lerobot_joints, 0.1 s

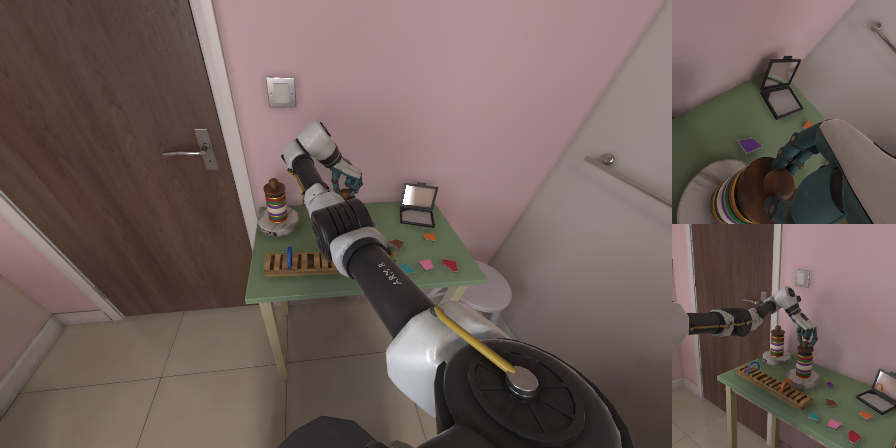R joints 72 21 27 -30 -96 87, 575 -552 191, 0 0 -100, -34 -94 0, 25, tips 14 27 124, 24 67 125, 7 67 126, -10 43 56, -22 42 50. Torso joints 302. Head -41 38. Camera 93 -62 650, 55 -52 -66, -66 -75 4
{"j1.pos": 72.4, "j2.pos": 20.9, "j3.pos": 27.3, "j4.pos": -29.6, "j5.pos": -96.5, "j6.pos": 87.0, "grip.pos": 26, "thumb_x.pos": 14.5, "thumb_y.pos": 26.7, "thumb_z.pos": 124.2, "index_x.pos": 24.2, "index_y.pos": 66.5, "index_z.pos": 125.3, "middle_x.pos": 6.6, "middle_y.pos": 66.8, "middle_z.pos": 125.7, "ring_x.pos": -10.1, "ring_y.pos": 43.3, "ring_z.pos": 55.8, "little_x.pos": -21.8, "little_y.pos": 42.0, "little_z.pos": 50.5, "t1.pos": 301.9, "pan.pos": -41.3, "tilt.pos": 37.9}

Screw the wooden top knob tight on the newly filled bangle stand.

{"j1.pos": 72.7, "j2.pos": 20.9, "j3.pos": 27.0, "j4.pos": -29.6, "j5.pos": -96.6, "j6.pos": 87.1, "grip.pos": 11, "thumb_x.pos": 15.0, "thumb_y.pos": 29.7, "thumb_z.pos": 123.7, "index_x.pos": 23.7, "index_y.pos": 66.0, "index_z.pos": 125.3, "middle_x.pos": 6.6, "middle_y.pos": 65.8, "middle_z.pos": 125.2, "ring_x.pos": -10.3, "ring_y.pos": 43.6, "ring_z.pos": 55.6, "little_x.pos": -21.4, "little_y.pos": 42.0, "little_z.pos": 50.4, "t1.pos": 301.9, "pan.pos": -41.3, "tilt.pos": 37.9}
